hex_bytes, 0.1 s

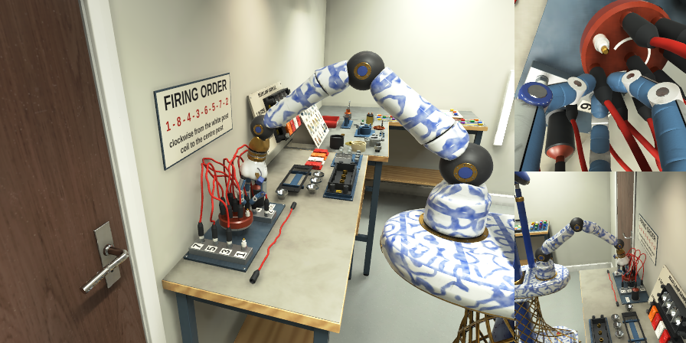R -44 499 1002, -21 98 4, -93 -21 30, 12, tips 0 -13 146, 14 8 147, -11 6 146. Base. Camera 623, -1 37 93, 100 3 0

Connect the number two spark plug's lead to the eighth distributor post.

800800800800800800E7E80080080080380E8027FD80E801800800800
